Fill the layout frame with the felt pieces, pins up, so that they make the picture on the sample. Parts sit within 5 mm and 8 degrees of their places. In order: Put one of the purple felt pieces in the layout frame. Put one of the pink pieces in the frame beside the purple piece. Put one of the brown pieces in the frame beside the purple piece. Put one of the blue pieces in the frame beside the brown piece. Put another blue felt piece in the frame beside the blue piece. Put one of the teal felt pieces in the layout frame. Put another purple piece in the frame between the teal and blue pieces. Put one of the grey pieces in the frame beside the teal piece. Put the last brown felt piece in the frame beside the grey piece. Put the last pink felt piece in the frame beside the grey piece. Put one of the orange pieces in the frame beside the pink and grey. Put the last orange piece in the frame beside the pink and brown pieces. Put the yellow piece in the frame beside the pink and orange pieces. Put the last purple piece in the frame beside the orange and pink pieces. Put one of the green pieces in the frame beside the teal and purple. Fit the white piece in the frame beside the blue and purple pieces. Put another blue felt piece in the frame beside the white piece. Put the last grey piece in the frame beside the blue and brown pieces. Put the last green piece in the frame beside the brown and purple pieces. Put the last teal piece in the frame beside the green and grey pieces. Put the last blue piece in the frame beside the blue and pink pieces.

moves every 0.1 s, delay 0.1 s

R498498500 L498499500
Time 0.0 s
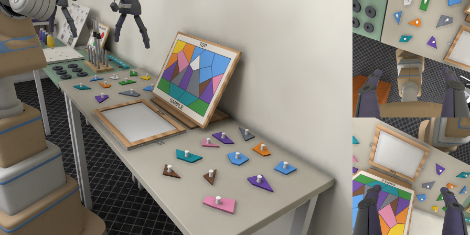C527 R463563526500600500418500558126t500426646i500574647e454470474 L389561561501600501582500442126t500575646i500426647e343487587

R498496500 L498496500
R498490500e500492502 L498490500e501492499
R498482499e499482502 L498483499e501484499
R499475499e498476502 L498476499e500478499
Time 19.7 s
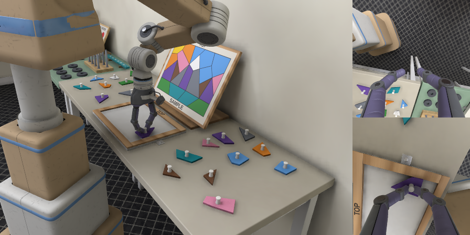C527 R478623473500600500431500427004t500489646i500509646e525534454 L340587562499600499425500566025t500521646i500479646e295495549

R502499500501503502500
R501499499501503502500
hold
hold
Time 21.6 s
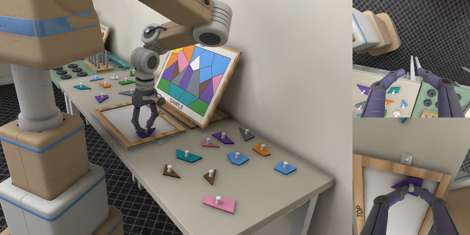C527 R478623473497600501428499431004t500489646i500509646e526534451 L341587562499600499425500566025t500521646i500479646e295495549

R500501499
R500501499
hold
hold
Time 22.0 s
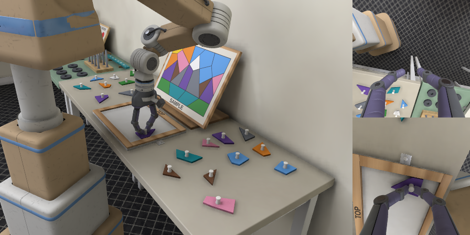C527 R478624473497600501428499431004t500489645i500509646e526535451 L340587562499600499425500566025t500521646i500479646e295495549

hold
Rt500502499i500497499
Rt500499500i500499500
Rt500498500i500502500
Rt500496500i500505500
Rt500491500i500511500
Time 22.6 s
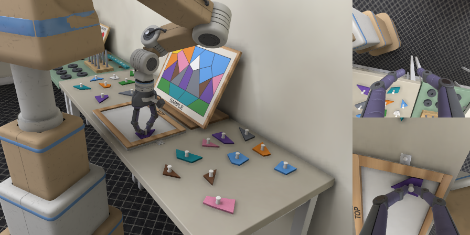C527 R478624473497600501428499431007t500487646i500510646e526535451 L340587562499600499425500566025t500521646i500479646e295495549

Rt500490500
Rt500490500
hold
hold
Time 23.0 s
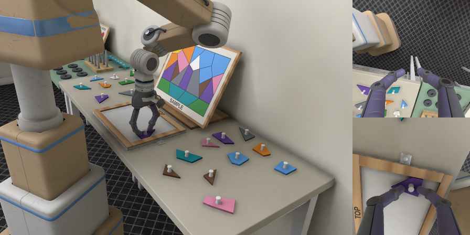C527 R478624473497600501428499431028t500476645i500520646e526535451 L340587562499600499425500566025t500521646i500479646e295495549

Rt500500501i500497499
Rt500506499i500491497
Rt500510497i500485495
Rt500511497i500486495
Rt500499502i500508503
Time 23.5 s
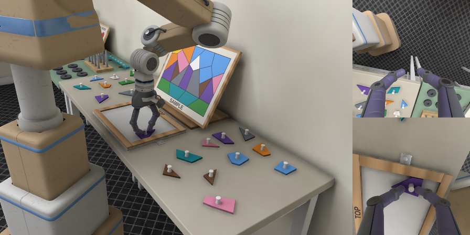C527 R478624473497600501428499431016t500480644i500513644e526535451 L341587562499600499425500566025t500521646i500479646e295495549

Rt500495503
Rt500495502i500513504
Ri500505501
Rt500497501
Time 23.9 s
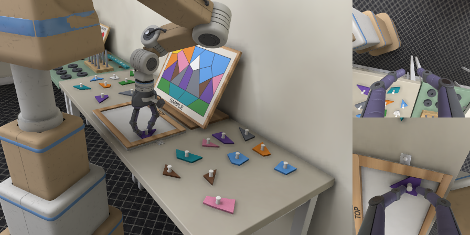C527 R478624473497600501428499431022t500480646i500519647e526535451 L340587562499600499425500566025t500521646i500479646e295495549

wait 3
Rt500505500i500495500
hold
Rt500506500i500495500
Rt500505500i500495500
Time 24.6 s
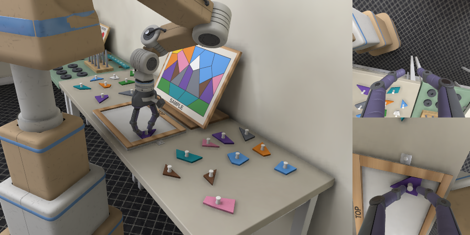C527 R478624473497600501428499431019t500482646i500518647e526535451 L340587562499600499425500566025t500521646i500479646e295495549

Rt500505500i500495500
Rt500506500i500495500
Rt500501500i500495500
Rt500499500i500495500
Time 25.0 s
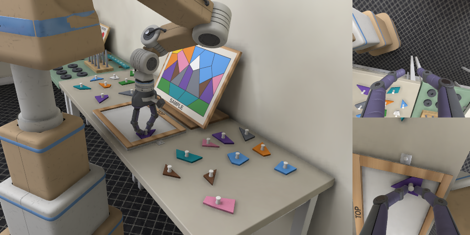C527 R478624473498600501428499431007t500488646i500512647e526535451 L340587562499600499425500566025t500521646i500479646e295495549

Rt500502499i500498499
Rt500506498i500496498
hold
Rt500504499i500496498
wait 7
Rt500502499i500497499
Rt500501500i500499500
Rt500498500i500502500
Rt500496500i500504500
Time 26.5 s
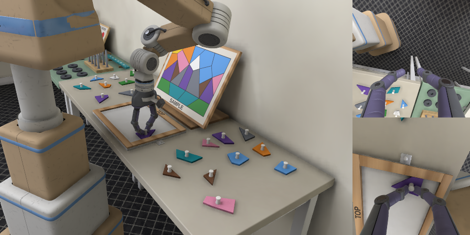C527 R478624473497600501428499431004t500490646i500510647e526535451 L340587562499600499425500566025t500521646i500479646e295495549

Rt500491500i500508500
Rt500489500i500509500
Rt500489500
Rt500492500
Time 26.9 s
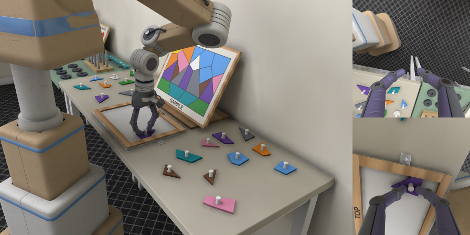C527 R478624473497600501428499431021t500480646i500518647e526535451 L340587562499600499425500566025t500521646i500479646e295495549

hold
Rt500496500
Rt500503500i500495499
hold
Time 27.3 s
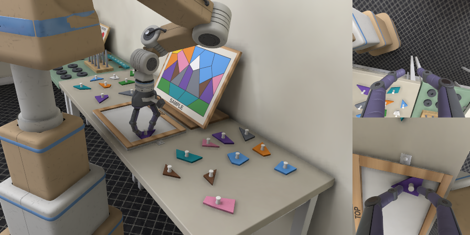C527 R478624473497600501428499431030t500474645i500520646e526535451 L341587562499600499425500566025t500521646i500479646e295495549

Rt500504500
R500497499t500503499i500497499
R501491498t500503500
R502485498t500502501i500504501
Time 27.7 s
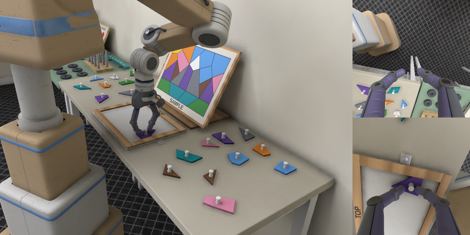C527 R478624473497600501428499431020t500479645i500515645e526535451 L341587562499600499425500566025t500521646i500479646e295495549

R503480498e505485508
R508478498
R521481497e514476491
R535484495499498499500
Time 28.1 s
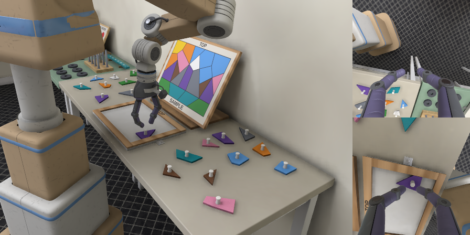C527 R481616473497600501428499431022t500480646i500519646e529529452 L340588563499600499425500566025t500521646i500479646e295495549

R546489492
R552493489500498499500
R554496489500497499500
R555499488
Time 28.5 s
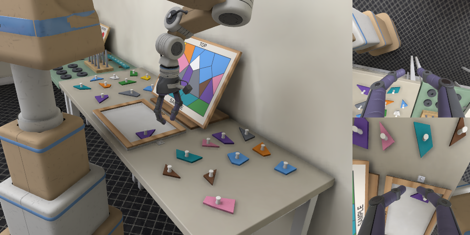C527 R501612470499600501430499429022t500480646i500519646e536519438 L341587562499600499425500566025t500521646i500479646e295495549

R553501487500498499500
R551503486500497499500
R545507488500497499500
R536511491
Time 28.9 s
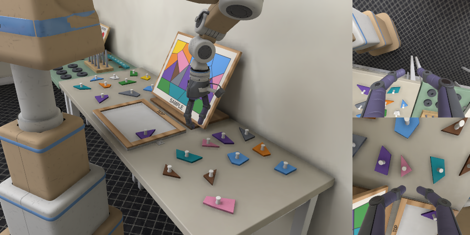C527 R523613465499600500433499426022t500480646i500519646e538513423 L341587562499600499425500566025t500521646i500479646e295495549

R521516495500499499500
R508519497
R502518498
R500513498
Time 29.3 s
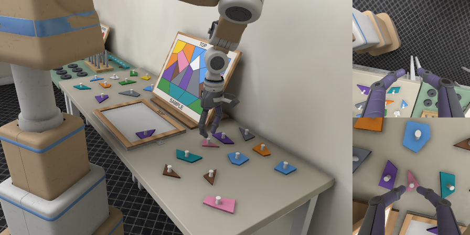C527 R531621463499600499434499425022t500480646i500519646e538514422 L341587562499600499425500566025t500521646i500479646e295495549

hold
hold
R499499500
hold
R499500500
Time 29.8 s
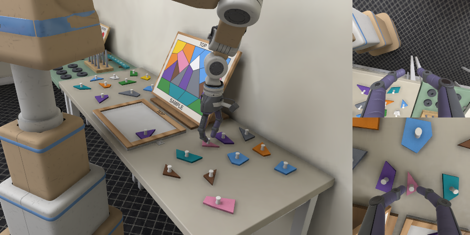C527 R531623463500600500434500425022t500480646i500519646e537516423 L341587562499600499425500566025t500521646i500479646e295495549

R498502500
R497504500
R498504500
R498504500
